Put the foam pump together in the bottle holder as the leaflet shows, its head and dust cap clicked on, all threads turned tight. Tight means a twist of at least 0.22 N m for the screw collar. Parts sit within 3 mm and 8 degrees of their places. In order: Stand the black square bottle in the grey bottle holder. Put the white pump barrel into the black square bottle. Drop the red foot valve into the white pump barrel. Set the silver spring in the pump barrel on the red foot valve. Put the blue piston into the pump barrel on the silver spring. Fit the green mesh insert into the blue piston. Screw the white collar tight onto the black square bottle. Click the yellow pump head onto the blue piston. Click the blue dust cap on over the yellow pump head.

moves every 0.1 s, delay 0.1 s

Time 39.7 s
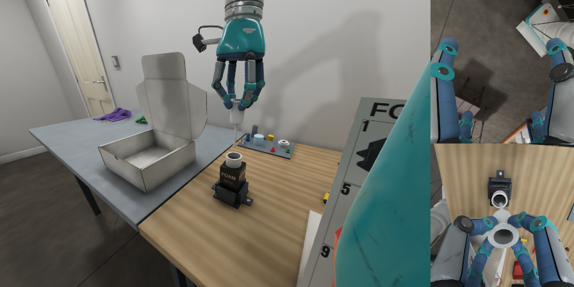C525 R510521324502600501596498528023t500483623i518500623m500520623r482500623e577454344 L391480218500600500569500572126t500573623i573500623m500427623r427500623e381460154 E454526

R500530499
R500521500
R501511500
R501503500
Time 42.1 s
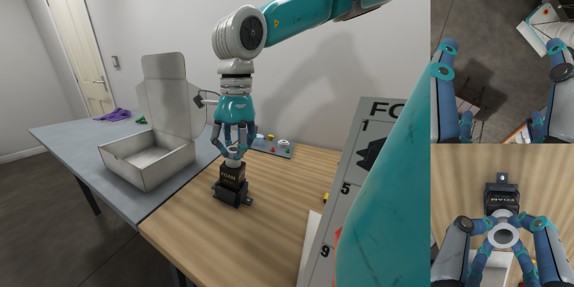C525 R510542324503600502596496528024t500482623i519500623m500520623r482500622e571462347 L391480218500600500569500572126t500573623i573500623m500427623r427500623e381460154 E454526

Rt500497500i503500500m500503500r497500500
Rt500496500i504500500m500504500r495500501
Rt500488500i512500500m500512500r485500501
Rt500489500i510500500m500509500r482500501
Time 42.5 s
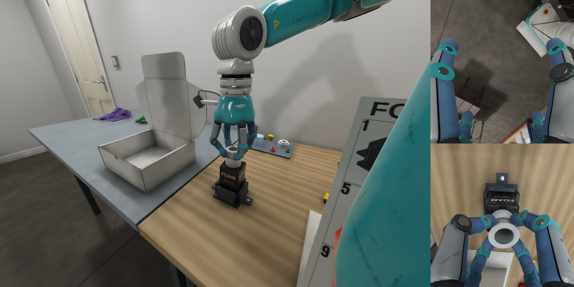C525 R510543324503600502596496528031t500479623i522500623m500523623r480500622e571462347 L391480218500600500569500572126t500573623i573500623m500427623r427500623e381460154 E454526

Ri508500500m500507500r481500501
Rt500496500r492500501
Rr500500501
R500500499r504500501
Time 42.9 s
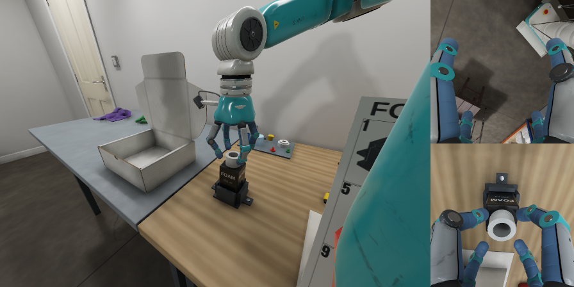C525 R510543324503600502596496528051t500468623i532500623m500532623r463500623e571462347 L391480218500600500569500572126t500573623i573500623m500427623r427500623e381460154 E454526

R500501499r504500500
R501501500
hold
R501493499
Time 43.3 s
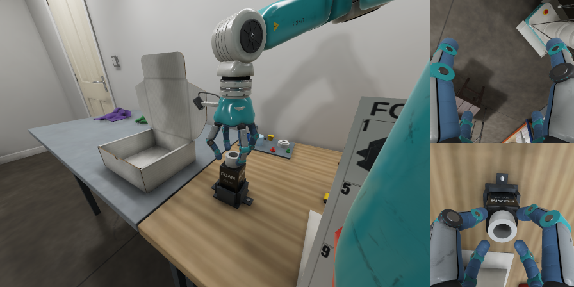C525 R510544324503600502596496528052t500467623i533500623m500533623r467500623e571463347 L391480218500600500569500572126t500573623i573500623m500427623r427500623e382460154 E454526

R500485499
R500478500
R501477500
R501485499
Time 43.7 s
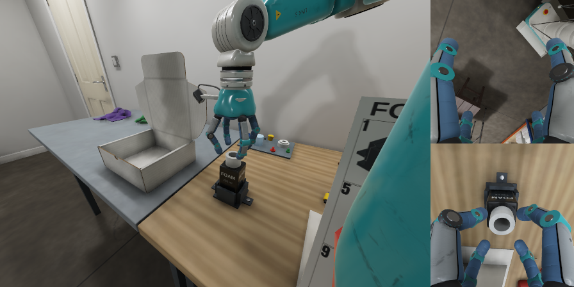C525 R510537324503600502596496527052t500467623i533500623m500533623r467500623e573459346 L391480218500600500569500572126t500573623i573500623m500427623r427500623e382460154 E454526

hold
R500498500
hold
R501498500t500504500i496500500m500495500r504500500
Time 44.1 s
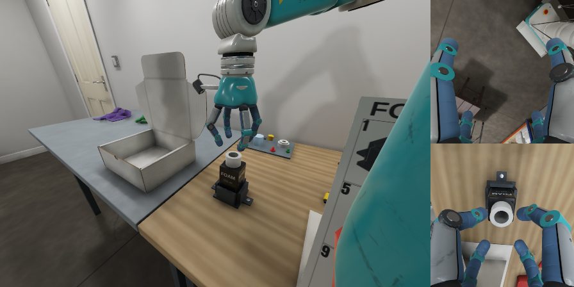C525 R510535324503600502596496528052t500467623i533500623m500533623r467500623e573459346 L391480218500600500569500572126t500573623i573500623m500427623r427500623e381460154 E454526

R504492503t500512500i488500500m500488500r512500500
R508487508t500512500i488500500m500488500r512500500
R516493517500501500500t500503499i495500499m500495499r504500499
R525502528t500506497i490500496m500490496r510500496
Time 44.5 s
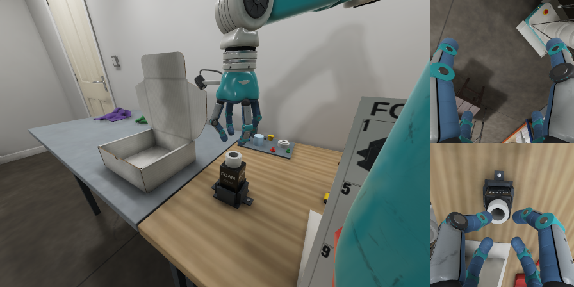C525 R511532326503600502596496528034t500477623i524500623m500524624r475500623e576457345 L391480218500600500569500572126t500573623i573500623m500427623r427500623e382460154 E454526

R532508535500501500500t500501499i498500499m500498499r502500499
R534510539500501501500t500505499i494500498m500494498r506500498
R535511540500502501500t500506498i492500497m500492497r508500497
R536511540t500508497i490500496m500490496r510500496
